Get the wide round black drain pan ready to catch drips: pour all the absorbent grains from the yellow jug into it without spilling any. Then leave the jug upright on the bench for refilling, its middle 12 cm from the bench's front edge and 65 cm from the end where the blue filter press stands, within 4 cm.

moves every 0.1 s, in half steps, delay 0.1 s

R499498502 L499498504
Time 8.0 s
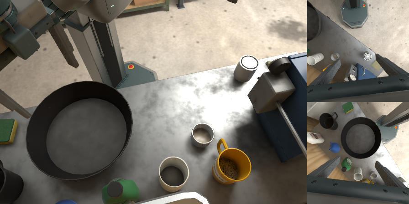C562 R445595309500600500552500585128e494544377 L557595389500600500552500585128e552543473

Re495492505
Re484476519
Re473460530
Re466454534
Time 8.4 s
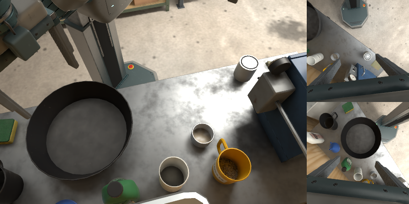C562 R445595309500600501552500585128e491541379 L557595389500600500552500585128e552543473

Re460452535
R505498505498496499500e465460532 L499498502
R517500502498488499500e479474528
R540508502495472495500e492484531
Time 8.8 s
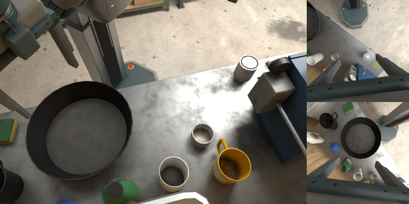C562 R446595309500600500550500586128e485533384 L557595389500600500552500585128e552543473

R570516498492450492500e492482541
R601528498487428489500e495484551
R624540498482408486500e480472559
R636550497478398487500e465464557
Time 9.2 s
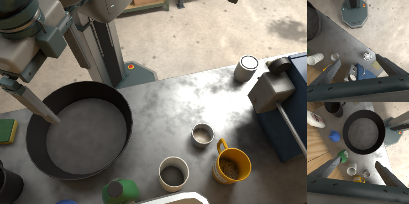C562 R460600308506600495517504598128e483530392 L557595389500600500552500585128e552543473

R642558496474392488500e463466547
R644564495470392489500e473478532
R641570494466392490500e486488516
R639576492465394493500e490494503
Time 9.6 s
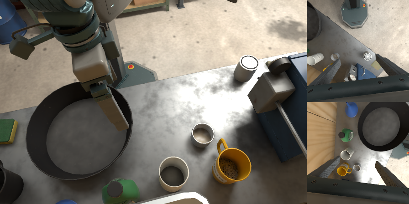C562 R484610307517598488458519589128e478526399 L557595389500600500552500585128e552543473

R634580491461394494500
R630584491458396497500
R626586490454396500500
R619588489453400502500 L497498503
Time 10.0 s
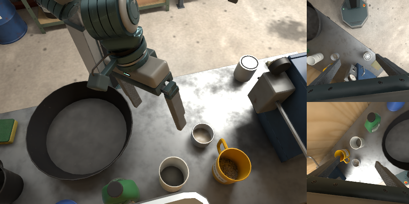C562 R506624305529594480417535543128e477525396 L558595389500600500552500585128e552543473

R610586487453408502500e501510440
R602582488453416504500e530530451
R592580486454422506500e564550467
R587580485454424506500e584568480
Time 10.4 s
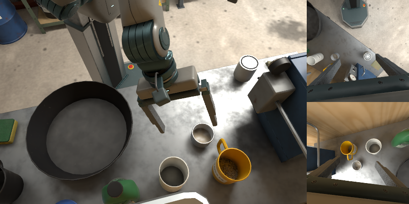C562 R524638303538588473408536488128e480529389 L557595389500600500552500585128e552543473

R585582484453426508500e595582485
R584586480449426509500e614608499
R581588479447426510500e620624508
R572584477449432509500e609624506
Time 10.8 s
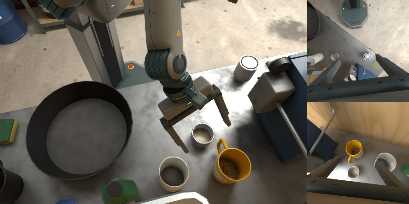C562 R538652300546583468421522442128e497544389 L557595389500600500552500585128e552543473

R562574475453440508500e586612498
R544556478463456508500e561586494
R526538483472470505500e542564493
R514520492484484502500
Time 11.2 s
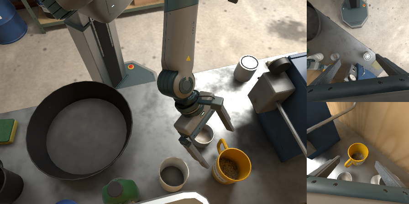C562 R547663297552578465441503419128e508558389 L558595389500600500552500585128e552543473

hold
hold
hold
hold
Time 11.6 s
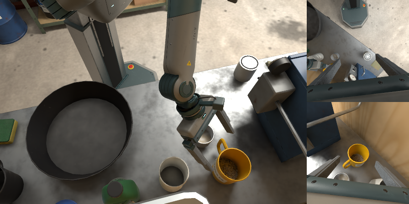C562 R548664296553577464444500417128e510561389 L558595389500600500552500585128e552542473

hold
hold
R497496503
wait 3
R503508497
R511520493500502500500
R523542486500508500500
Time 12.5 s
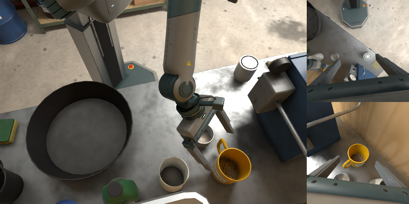C562 R548665296553577463443500418128e510562388 L557595389500600500552500585128e552542473

R536560480500518500500e526554487
R543572476500524500500e530566490
R543576474499528498500e530570488
R538572471498530499500e527570487
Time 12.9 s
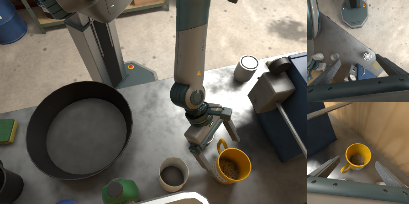C562 R554676292548577458434500425128e515571387 L558595389500600500552500585128e552543473

R534568472498528499500e522564482
R530560471498520501500e516558475
R524552473500512500500
R517540479500506500500
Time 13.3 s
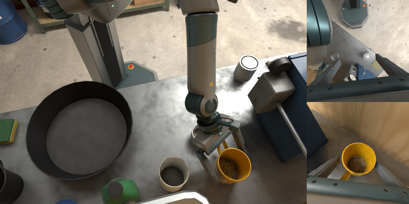C562 R560687287542577452425500434128e518580383 L557595389500600500552500585128e552542473

R511526487
R507512494
hold
hold
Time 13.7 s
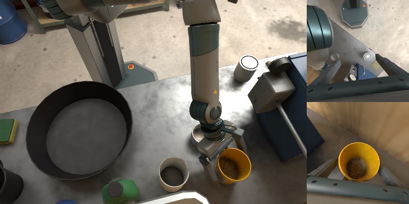C562 R562691285542577451424500435128e518584381 L557595389500600500552500585128e552542473

R499498502499500498464
hold
hold
hold
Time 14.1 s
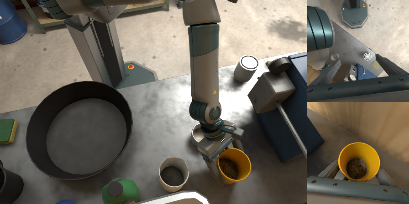C562 R562691285542577451424500435099e519584382 L558595389500600500552500585128e552542473

hold
R499498502500500500500
R499498502500500500490
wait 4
R499490502
R499478502
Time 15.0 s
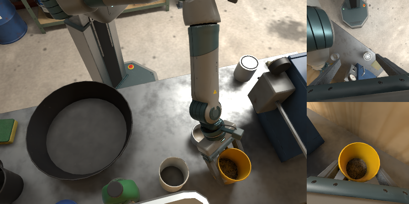C562 R562691285542577451424500435098e519584382 L557595389500600500552500585128e552542473

R498454501e485464491
R498430501e474440488
R494402500
R489380499
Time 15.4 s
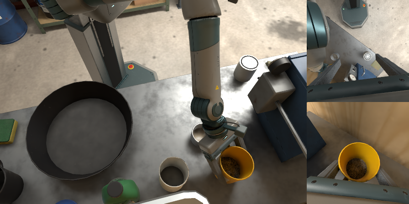C562 R562682285542576451424500435098e516576382 L558595389500600500552500585128e551543473

R476368502500496500500e468418519
R458368507500492500500
R435382519500484500500
R413400529500478500500
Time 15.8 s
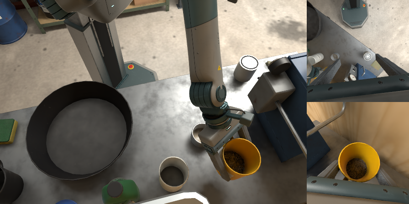C562 R557661285544576453427500432098e510561386 L557595389500600500552500585128e552542473

R393424541500470500500e451424509
R380446548500466500500e447430495
R374466554500462500500e445436481
R370478557501460502500e444444469
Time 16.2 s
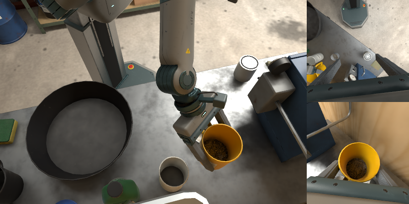C562 R539651292552576461440500420099e501548388 L557595389500600500552500585128e552543473

R369490559501458502500e444452459
R369496561501458502500e441458447
R370504563502458499500e440464437
R370506565502458499500e437466432
